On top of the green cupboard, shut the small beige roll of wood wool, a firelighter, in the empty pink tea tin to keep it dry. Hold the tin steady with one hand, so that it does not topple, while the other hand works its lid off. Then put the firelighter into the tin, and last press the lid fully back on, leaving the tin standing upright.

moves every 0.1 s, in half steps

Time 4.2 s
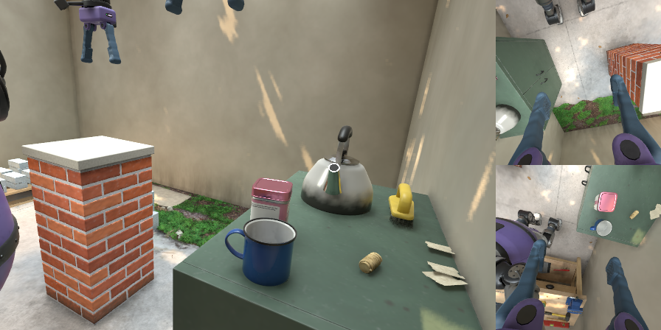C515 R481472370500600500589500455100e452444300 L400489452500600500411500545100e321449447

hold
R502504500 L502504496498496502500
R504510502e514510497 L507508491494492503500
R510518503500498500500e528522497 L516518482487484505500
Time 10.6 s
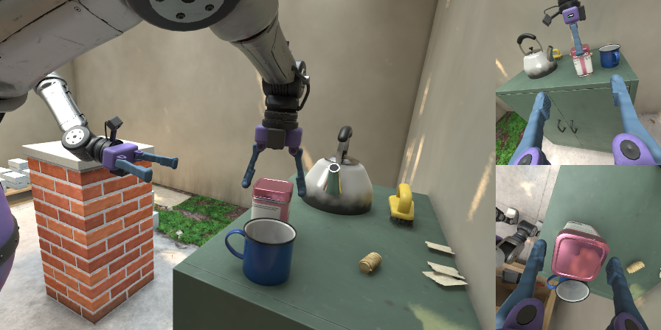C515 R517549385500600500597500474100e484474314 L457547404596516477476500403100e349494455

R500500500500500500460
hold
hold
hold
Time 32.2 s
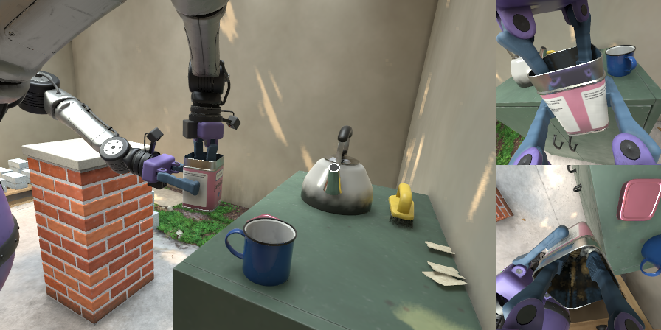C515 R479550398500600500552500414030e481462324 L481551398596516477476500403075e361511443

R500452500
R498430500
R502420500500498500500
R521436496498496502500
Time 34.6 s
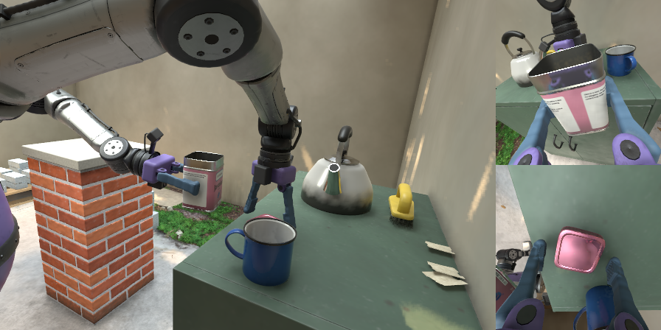C515 R516569390500600500572500431100e489480323 L481551398596516477476500403075e362511443

R500528500
R500518502
R500512500
hold
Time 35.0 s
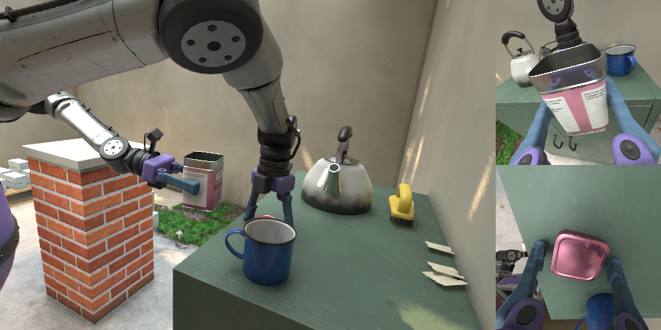C515 R517574390500600500572500431100e490481325 L481551398596516477476500403075e362511443

hold
R500500500500500500460
hold
hold
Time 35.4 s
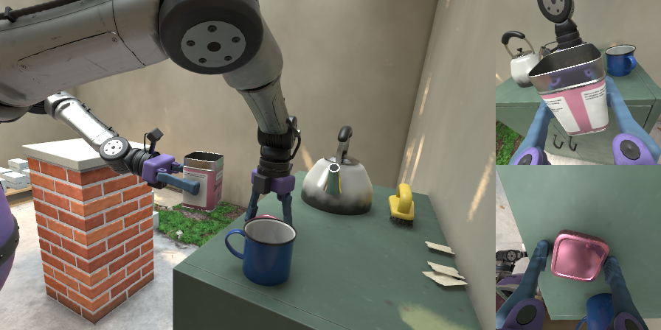C515 R517574390500600500572500431083e490482325 L481551398596516477476500403075e361511443

hold
hold
hold
hold
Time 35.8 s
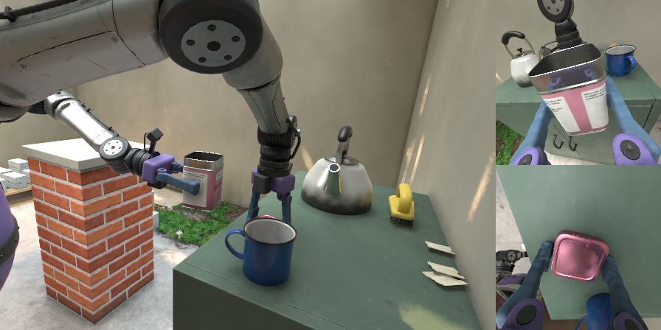C515 R517574390500600500572500431081e490481325 L481551398596516477476500403075e361511443

hold
R498478500500498500500
R498452500500494500500
R498426502500488498500
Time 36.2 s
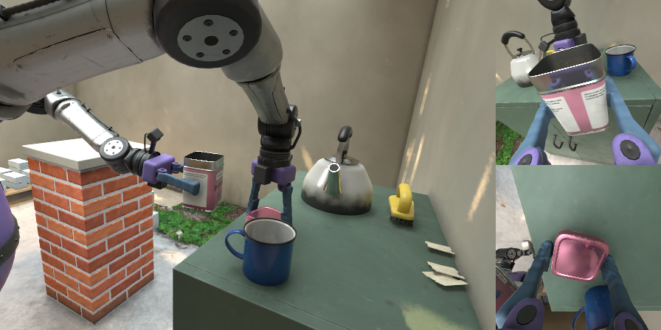C515 R516567390500600500575500433081e489480323 L481551398596516477476500403075e361511443

R496408502500482498500
R492398501500478498500
R486396503500476498500e482466482
R475398505498476498500
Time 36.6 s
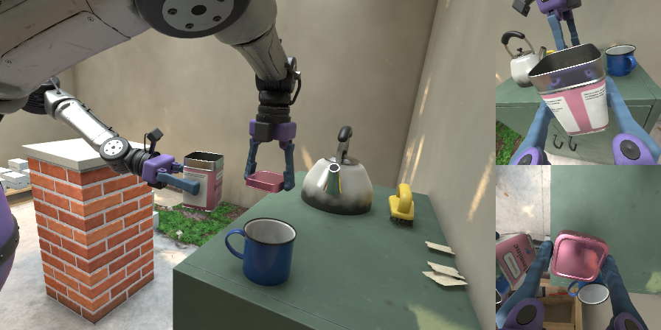C515 R514544391502600501585499447081e486475317 L481551398596516477476500403075e361511443

R461402506498476498500
R441418510500476498500
R422438516500476498500
R407462520500476498500
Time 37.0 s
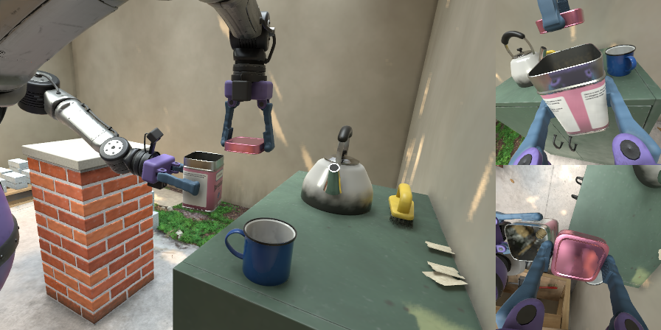C515 R502529393505600502592496461081e482468314 L481551398596516477476500403075e361511443

R401482522502478498500
R407502522502480500500
R419518520500484500500
R448530515
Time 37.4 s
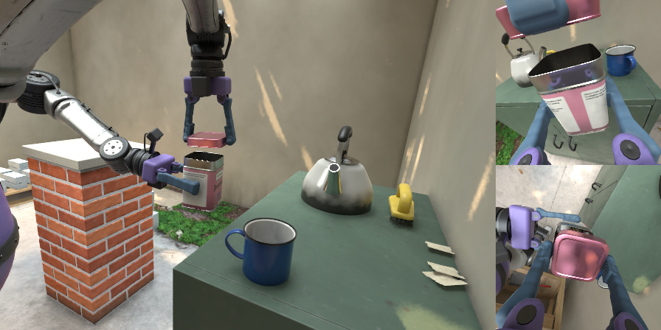C515 R480529397506600503597494476081e479463316 L481551398596516477476500403075e361511443

R477532508502498502500
R494526501
R500520500
hold
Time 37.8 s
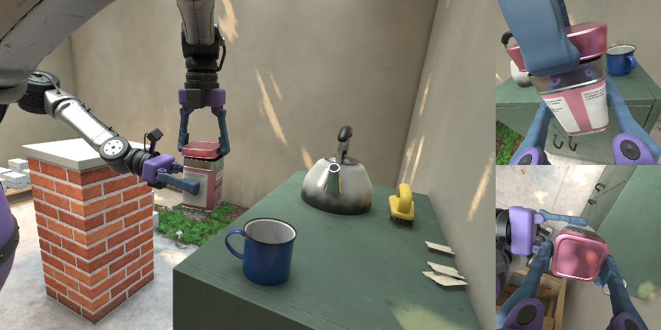C515 R479534398505600504597496477081e480464317 L481551398596516477476500403075e361511443

R500504500
hold
hold
hold
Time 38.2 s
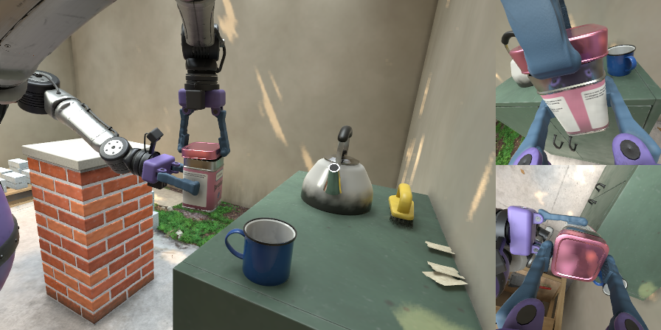C515 R479534398505600504597496477081e480465317 L481551398596516477476500403075e361511443

R500502502
R500506502
R502506502
R504504500
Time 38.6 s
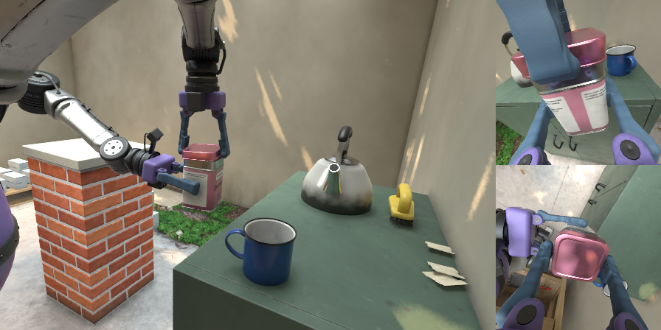C515 R479535398505600504597496477081e481465317 L481551398596516477476500403075e361511443

R504504500498500502500
R502506500498500504500
R500508500495500508500
R498510500495500510500
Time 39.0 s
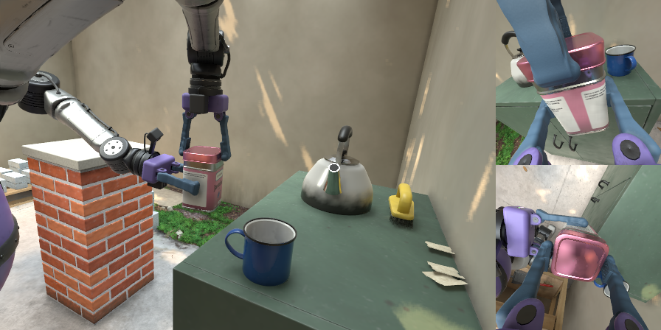C515 R479537398501600501597499477081e481465319 L481551398596516477476500403075e361511443

R498510500
R498508500
R500506500
R500502500
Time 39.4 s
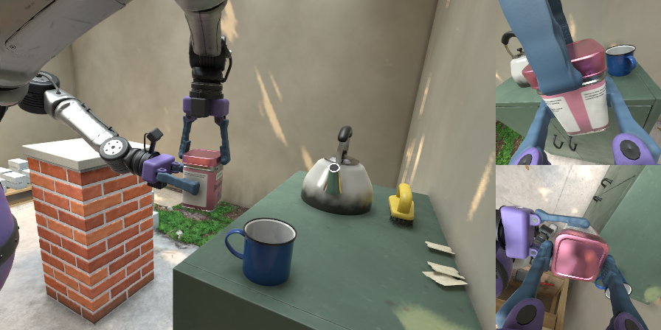C515 R479539398500600500597500477081e482466320 L481551398596516477476500403075e361511443

hold
hold
R500508500
R500516500
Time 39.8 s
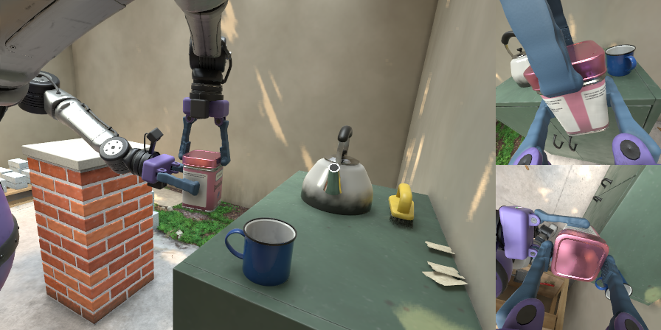C515 R479539398500600500597500477081e482466320 L481551398596516477476500403075e361511443

R500518500
R500520498
R500520498 L500492500500500498500
R500522498
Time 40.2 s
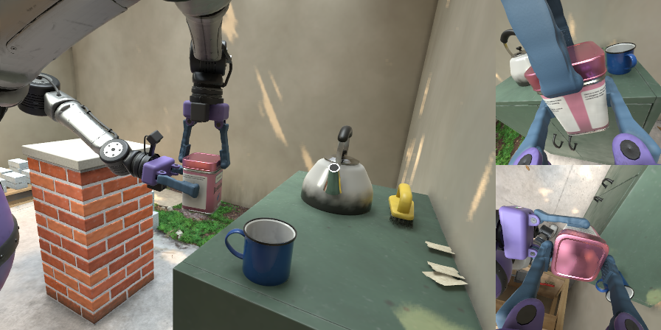C515 R479541398499600501597501477081e482466320 L481553398596516477476500403075e361512443

hold
R500518498
R500508498
R498498498
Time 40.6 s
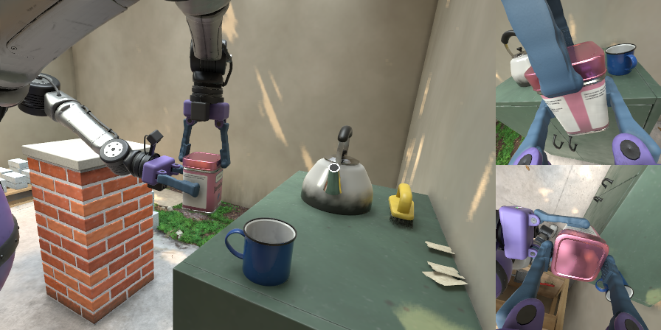C515 R479540398499600500597501477081e482466320 L481552398596515477476500403075e361512443

R498496498
R500496498
R500498500 L500500500
hold
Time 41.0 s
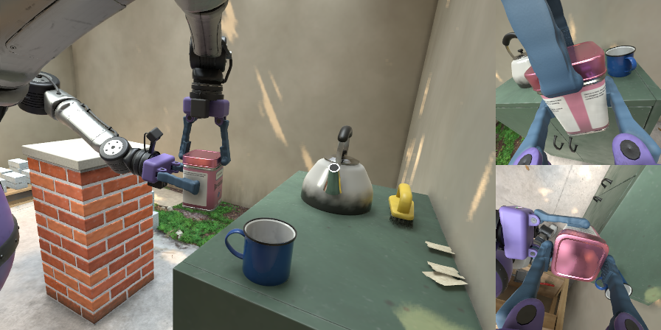C515 R479539398499600500597501477081e482466320 L481551398596515477476500403075e361511443

hold
L500502500500500500525
hold
hold
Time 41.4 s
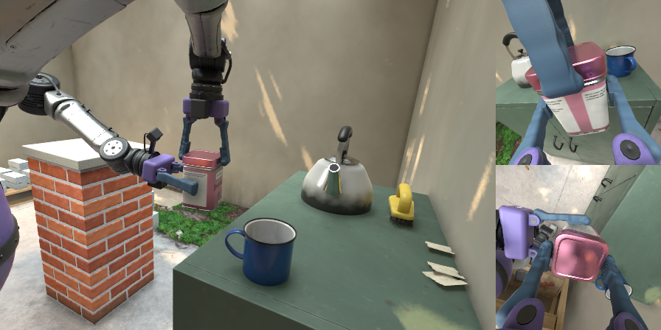C515 R479539398500600500597500477081e482466320 L481551398596515477476500403098e361512443

hold
hold
hold
L490500503
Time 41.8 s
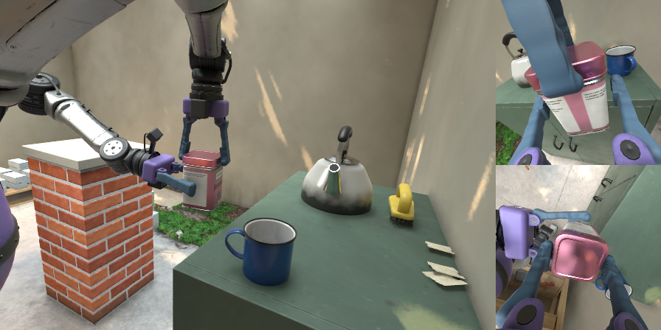C515 R479539398500600500597500477081e482466320 L480551398596515477476500403100e361512443

L469496507
L448490515
L432484519
R511500495 L427478520e457454546
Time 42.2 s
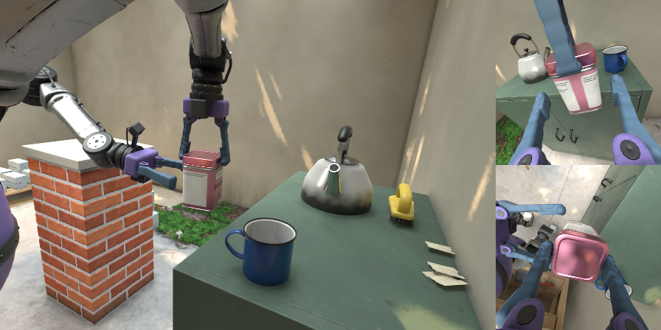C515 R479539398500600500597500477081e482466320 L468548401596515477477500403100e355507451

R530502487 L430472519
R555504478 L440470514
R575508472500502500500 L457474509
R588508467 L473484507
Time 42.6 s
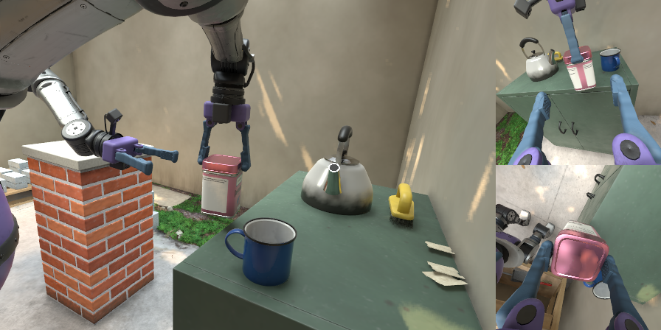C515 R490540394499600500597501476081e484471315 L457543404596515477477500403100e346498458

R594510464
R592514466 L498498500
R588520469498502498500
R571524475
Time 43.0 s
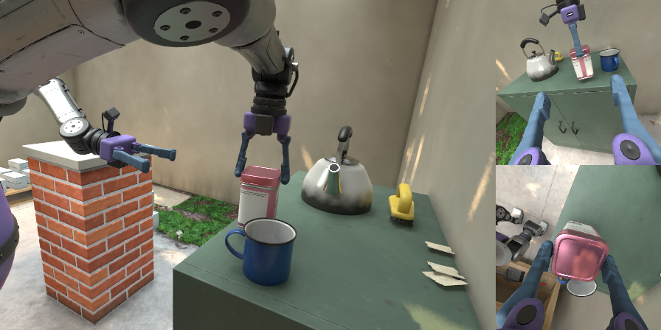C515 R513544386499600500597501475081e486478312 L455542404596515477476500403100e345497459

R544528485
R521524492
R506518497 L500500500
R500512500
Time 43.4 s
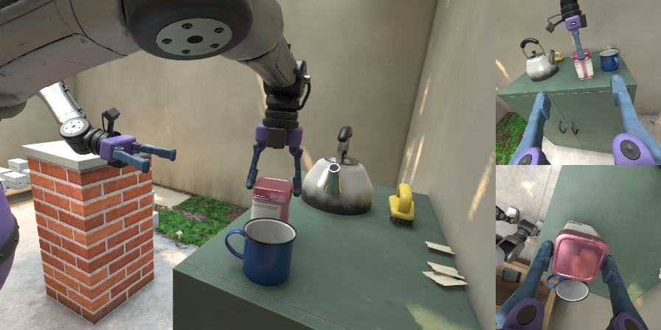C515 R517549385500600500597500475081e487481312 L455542404596515477476500403100e345497459

hold
hold
R500500500500500500519
hold
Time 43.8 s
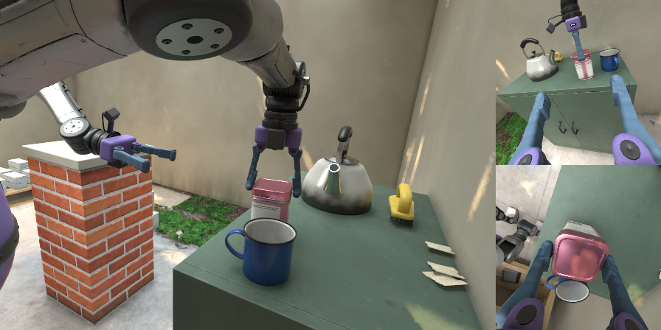C515 R517549385500600500597500475081e487481312 L455542404596515477476500403100e345497459

hold
hold
R500498500
R500486500
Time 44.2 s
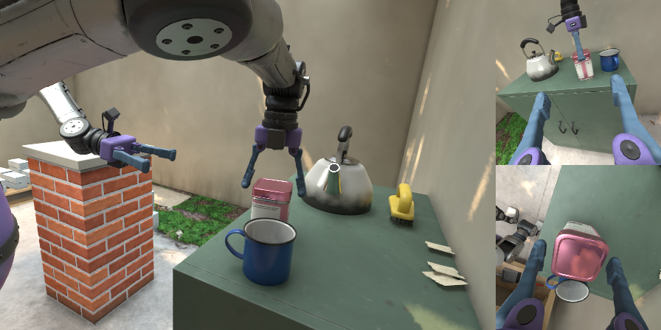C515 R517549385500600500597500475100e487481312 L455542404596515477476500403100e345497459

R500470500
R500452500
R500438500
R500442500
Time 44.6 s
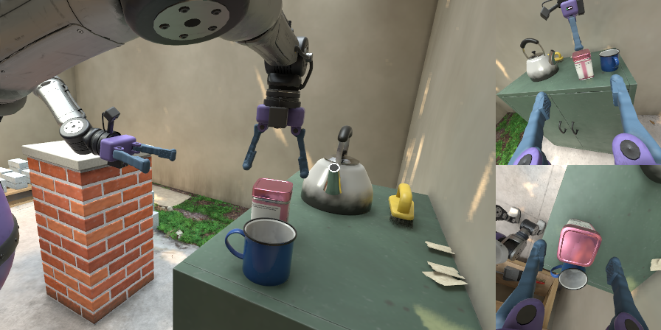C515 R517537385500600500597500475100e485478311 L455542404596515477476500403100e345497459

R500454500
R500476500
hold
hold
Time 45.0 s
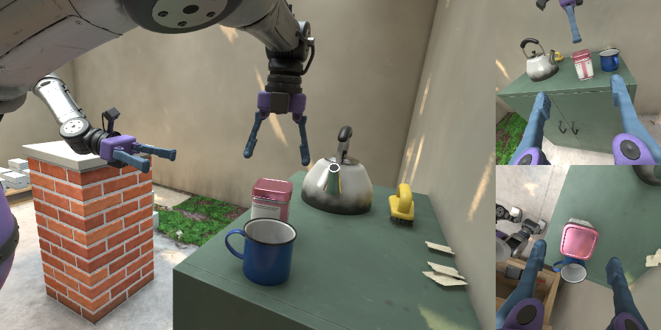C515 R517533385500600500597500475100e485475311 L455542404596515477476500403100e345497459

hold
hold
hold
hold
